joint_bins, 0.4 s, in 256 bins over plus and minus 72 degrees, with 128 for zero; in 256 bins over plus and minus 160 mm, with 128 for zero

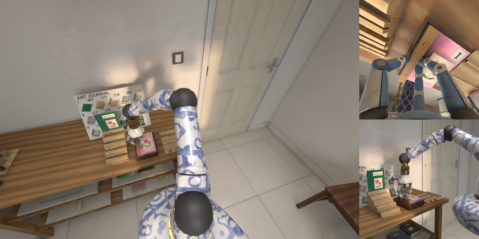R joints -139 -58 -127 93 -52 57 142, 565 -55 889, 0 1 -100, -38 -92 -1, 12, tips 0 -29 146, 6 2 147, -5 2 148. Torso joints 573. Base. Camera 3 98 1601, 55 -46 -70, -65 -76 0

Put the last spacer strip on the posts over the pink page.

128 128 128 128 128 128 128 9 128 122 130 137 133 134 119 133 134 128 128 128 128
